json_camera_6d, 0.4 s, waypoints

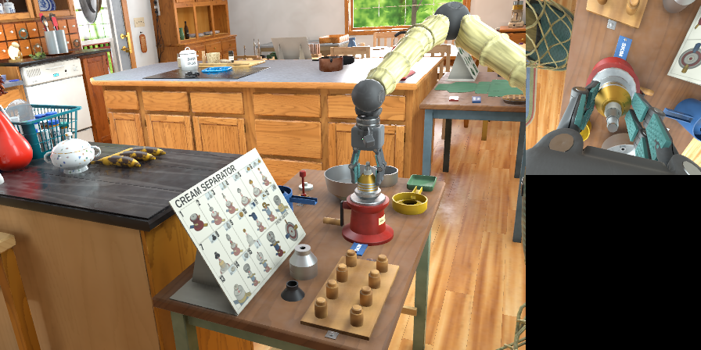R 297 3 1369, 7 94 34, -90 -10 43, 54. Base. Camera 668, -7 -94 -34
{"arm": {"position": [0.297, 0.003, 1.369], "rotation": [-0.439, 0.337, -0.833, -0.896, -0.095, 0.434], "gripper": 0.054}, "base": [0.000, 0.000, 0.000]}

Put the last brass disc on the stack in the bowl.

{"arm": {"position": [0.297, 0.003, 1.369], "rotation": [-0.440, 0.336, -0.833, -0.896, -0.097, 0.434], "gripper": 0.066}, "base": [0.000, 0.000, 0.000]}
